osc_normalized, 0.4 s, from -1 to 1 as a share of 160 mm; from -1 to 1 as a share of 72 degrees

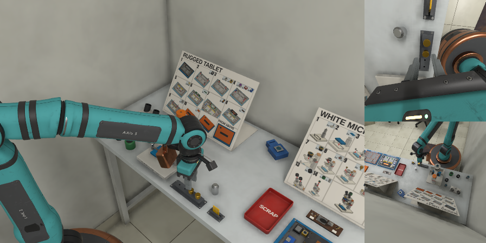R 508 -175 76, 0 0 -100, -91 -41 0, 32. Base. Camera 28 -745 934, 49 61 -62, 77 -64 -3

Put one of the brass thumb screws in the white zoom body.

[-0.002, -0.005, -0.064, 0.000, 0.000, 0.000, 0.42, 0.000, 0.000, 0.000]
